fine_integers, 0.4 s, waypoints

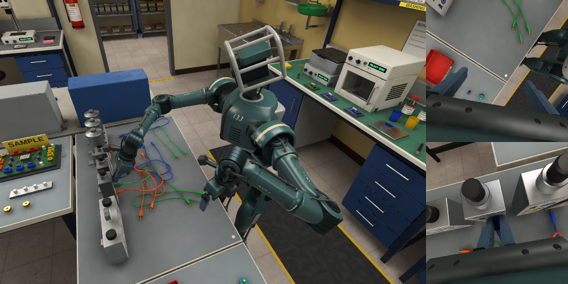R 638 -60 134, 53 -2 -85, -1 -100 1, 12. L 332 316 292, 9 -24 -97, -93 -36 1, 110. Base. Camera 573 780 940, -34 -71 -62, -91 41 3
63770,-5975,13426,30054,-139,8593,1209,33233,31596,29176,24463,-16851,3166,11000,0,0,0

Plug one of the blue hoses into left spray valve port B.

63868,-5892,13471,30072,-154,8661,2708,33216,31594,29157,24466,-16855,3175,11000,-60,-9,-6
